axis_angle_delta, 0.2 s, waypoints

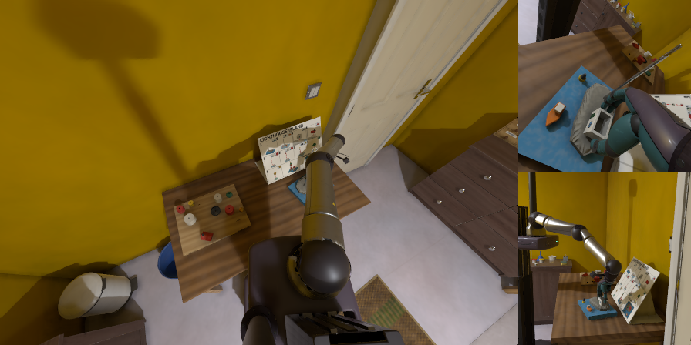R 571 -201 876, 0 0 -100, -55 83 0, 59, tips 15 9 124, 24 84 125, 6 84 125, -10 40 62, -22 40 56. Base. Camera 15 149 1752, 56 -3 -83, -5 -100 0

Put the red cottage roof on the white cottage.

position: 0.2 0.2 0.8; gripper: 6.0; thumb: 0.0 0.0 0.0; index: 0.0 0.0 0.0; middle: 0.0 0.0 0.0; ring: 0.0 0.0 0.2; little: 0.1 -0.1 0.3
base: 0.0 0.0 0.0
